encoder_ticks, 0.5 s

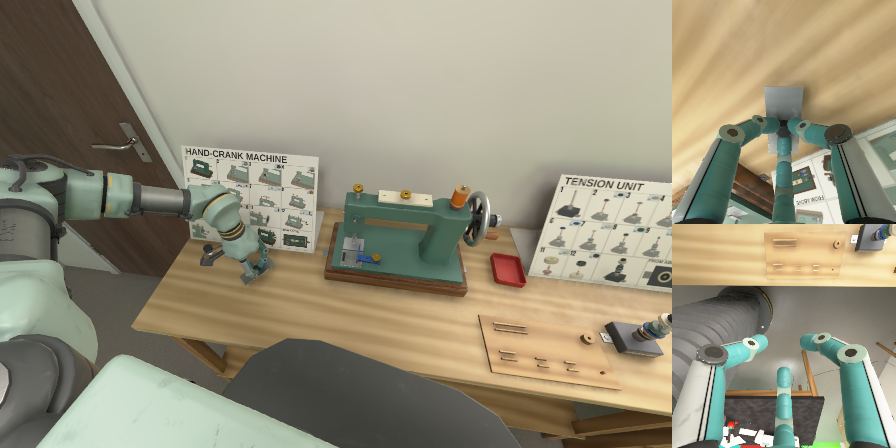R joints 105 75 -74 132 -120 141 -64, 303 -348 398, 0 0 -100, -33 -94 0, 43, tips 0 -30 147, 26 14 147, -26 15 147. L joints 82 65 -118 101 -111 60 111, 418 376 60, 2 -13 -99, 0 99 -13, 12, tips 0 13 146, 12 -7 146, -12 -7 147. Torso joints 465. Base. Head 19 48. Camera 100 26 700, 63 22 -74, 32 -95 0
3245,2905,1209,3552,684,3655,1321,43,0,-30,147,26,14,147,-26,15,147,2985,2783,707,3201,781,2726,3314,12,0,13,146,12,-7,146,-12,-7,147,465,0,0,2048,2263,2591

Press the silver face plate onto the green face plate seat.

3246,2905,1209,3552,683,3656,1320,44,0,-30,147,26,14,147,-26,15,147,2962,2815,782,3140,1016,2683,3361,0,0,-2,137,-7,4,132,10,6,132,465,0,0,2048,2263,2591
